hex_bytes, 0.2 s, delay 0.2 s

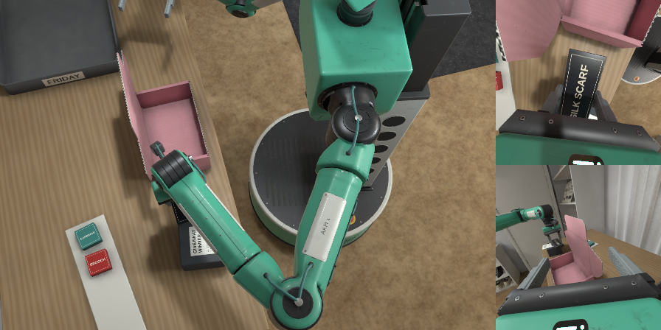R -266 1022 863, -16 12 -98, -99 -2 16, 110. L -168 1181 404, -4 100 6, 94 2 35, 56. Base. Camera 1310, 0 92 38, 100 0 0

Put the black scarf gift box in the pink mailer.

800800800800800800000A298B98437FB7F7823929800800800
